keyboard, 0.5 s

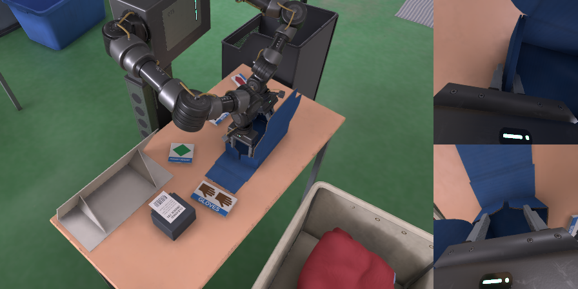R 92 1169 900, 1 100 0, -80 1 60, 73. L 240 1224 1098, 38 88 -28, -59 0 -81, 14. Base. Camera 1252, -1 78 62, 100 1 0

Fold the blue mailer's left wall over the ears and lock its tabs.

L> f13
